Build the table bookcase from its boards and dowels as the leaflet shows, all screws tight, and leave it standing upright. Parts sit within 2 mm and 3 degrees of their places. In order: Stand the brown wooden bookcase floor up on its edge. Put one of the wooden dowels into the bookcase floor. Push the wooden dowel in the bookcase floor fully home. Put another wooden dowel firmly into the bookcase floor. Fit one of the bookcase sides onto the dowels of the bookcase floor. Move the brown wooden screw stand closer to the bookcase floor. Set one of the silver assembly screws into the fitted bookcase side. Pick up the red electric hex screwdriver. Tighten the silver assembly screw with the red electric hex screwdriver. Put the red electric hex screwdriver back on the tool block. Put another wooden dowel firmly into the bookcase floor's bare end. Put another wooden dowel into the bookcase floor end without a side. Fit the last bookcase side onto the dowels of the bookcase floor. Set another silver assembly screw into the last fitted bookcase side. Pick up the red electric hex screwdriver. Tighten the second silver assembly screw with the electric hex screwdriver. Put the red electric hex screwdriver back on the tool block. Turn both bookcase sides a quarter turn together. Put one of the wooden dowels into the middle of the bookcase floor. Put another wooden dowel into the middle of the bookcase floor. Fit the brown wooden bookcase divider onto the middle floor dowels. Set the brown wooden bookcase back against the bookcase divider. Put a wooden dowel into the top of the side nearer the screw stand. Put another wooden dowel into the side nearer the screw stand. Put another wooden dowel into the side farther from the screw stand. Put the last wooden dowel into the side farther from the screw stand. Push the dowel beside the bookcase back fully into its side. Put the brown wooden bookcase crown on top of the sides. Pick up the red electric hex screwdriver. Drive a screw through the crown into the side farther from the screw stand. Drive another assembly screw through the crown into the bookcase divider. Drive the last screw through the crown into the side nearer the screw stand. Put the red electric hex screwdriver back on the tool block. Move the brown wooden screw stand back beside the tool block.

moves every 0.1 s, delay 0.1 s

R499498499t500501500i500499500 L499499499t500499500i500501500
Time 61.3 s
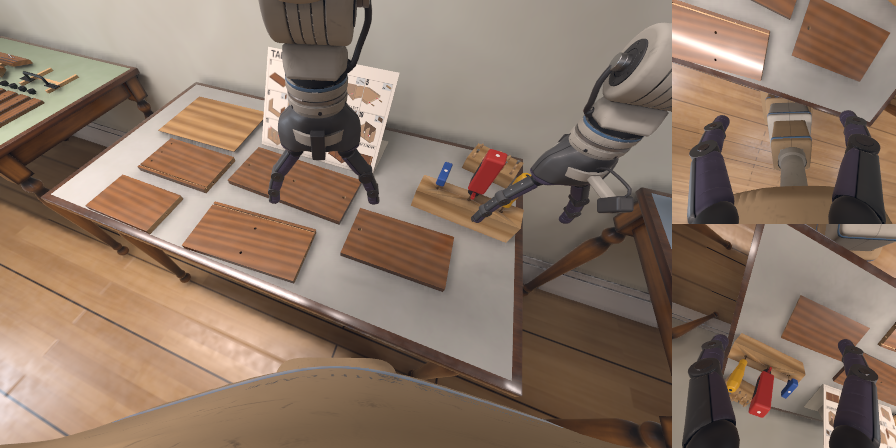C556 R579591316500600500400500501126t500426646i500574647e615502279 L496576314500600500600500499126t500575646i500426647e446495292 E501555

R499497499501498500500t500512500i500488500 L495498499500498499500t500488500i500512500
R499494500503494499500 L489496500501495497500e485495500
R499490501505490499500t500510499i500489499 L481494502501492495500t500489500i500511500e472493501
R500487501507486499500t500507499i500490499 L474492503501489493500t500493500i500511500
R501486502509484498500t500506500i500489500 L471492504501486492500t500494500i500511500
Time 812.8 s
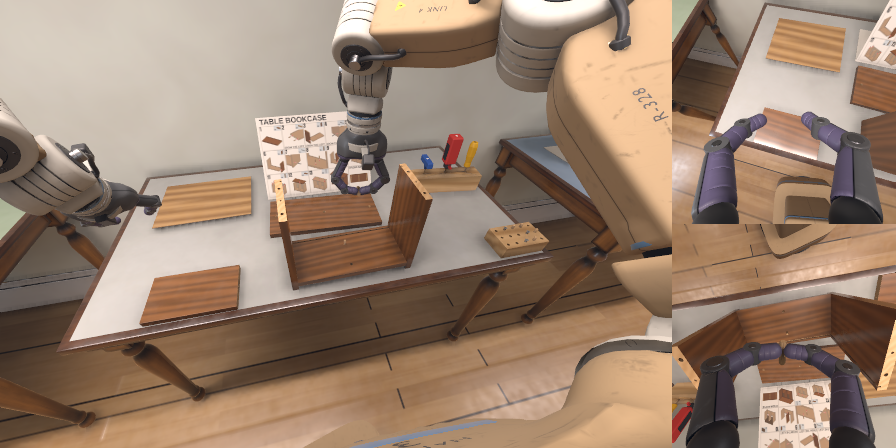C545 R512589363500600500400500499002t500489630i500508631e551509323 L402587345469577556588500548040t500529646i500472646e397522260 E476544

R501499498500500500500
hold
R501501497499503503500
R502503497498506506500
R503505498497509509500
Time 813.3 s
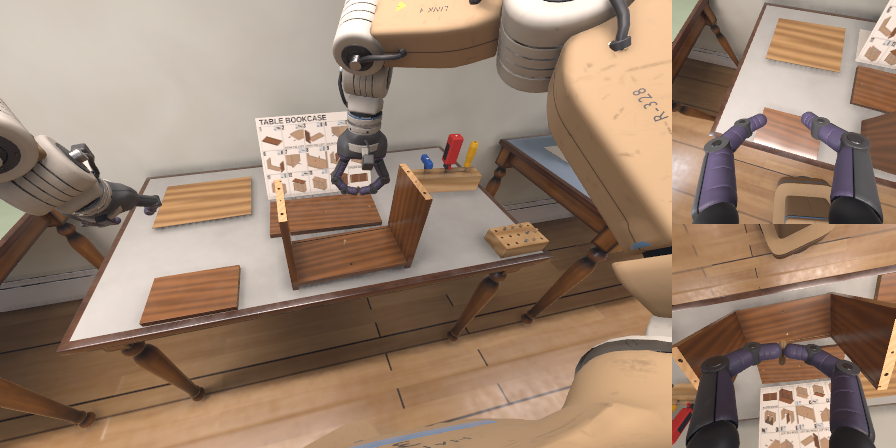C545 R512589363497600499400497502002t500489630i500508631e554510325 L402587345469577556588500548040t500529646i500472646e397522260 E476544

R503507497497512512500
R503509496497513513500
R503508496496513514500
R503508497496513514500
R503508497496513514500
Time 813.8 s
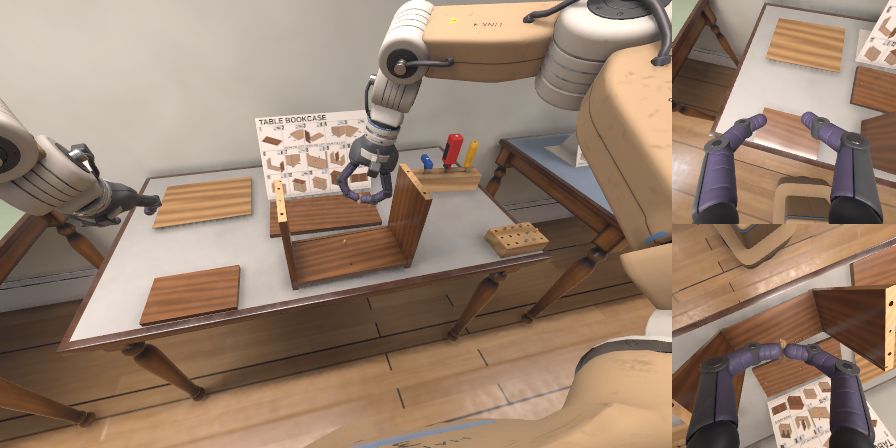C545 R513594362474597496406476525002t500489630i500508631e573518328 L402587345469577556588500548040t500529646i500472646e397522260 E476544

R502508497496513513500
R502508496496513513500
R502509496496513514500
R502509496497513514500
R502509496497513514500
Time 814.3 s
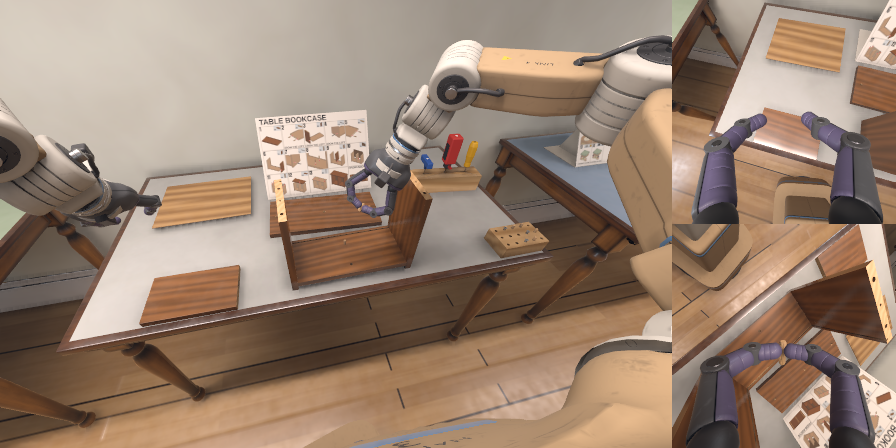C545 R513599361451587499423458548002t500489630i500508631e591529326 L402587345469577556588500548040t500529646i500472646e396522260 E476544

R502508496496513514500
R502508496496513514500
R502509496496514514500
R501509496497513513500
R501508496497513513500
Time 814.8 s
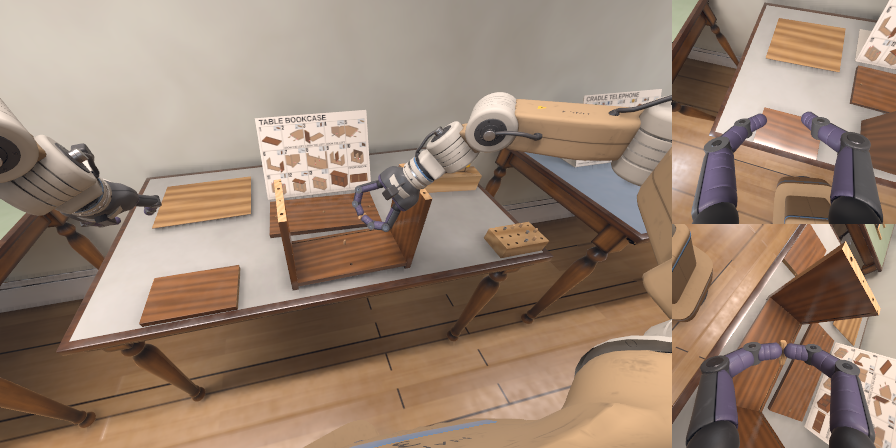C545 R514604360432573508450446568002t500489630i500508631e605541319 L401587345469577556588500548040t500529646i500472646e396522260 E476544

R502508496496513514500
R502509496496513514500
R501509496497513514500
R501509496497513514500
R501511498497513513500e505511494
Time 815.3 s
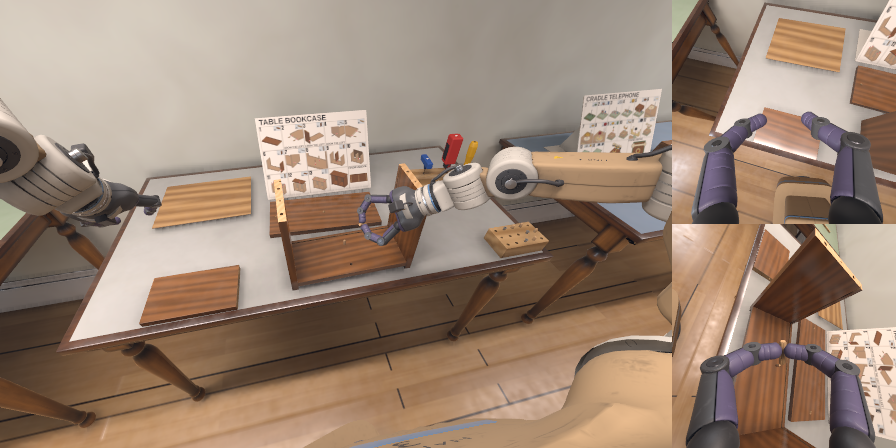C545 R514609360420556521482443580002t500489630i500508631e613549312 L401587345469577556588500548040t500529646i500472646e396522260 E476544

R500512500497513513500
R499513501497514514500
R498514502497514514500
R498513502497513514500
R498513502497513514500
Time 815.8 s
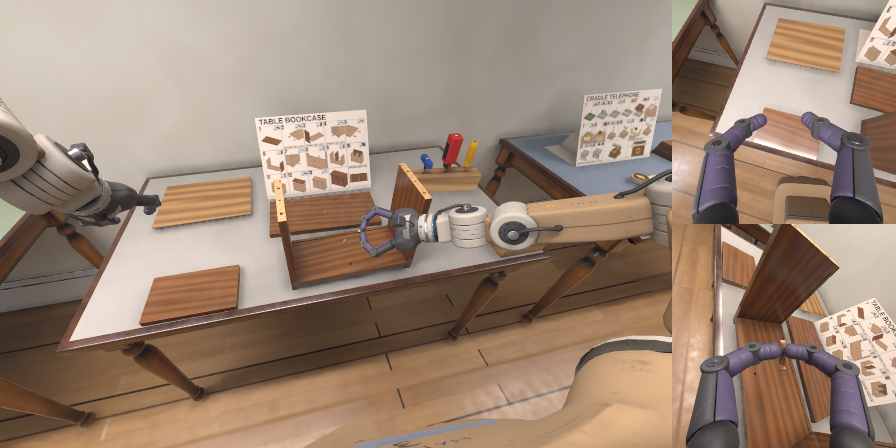C545 R514616361416538538515448584002t500489630i500508631e613557311 L401587345469577556588500548040t500529646i500472646e396522260 E476544

R498513502497514514500
R498513502497514513500
R498514502497514513500
R498513502497514513500
R497513502497514514500t500505498i500490494
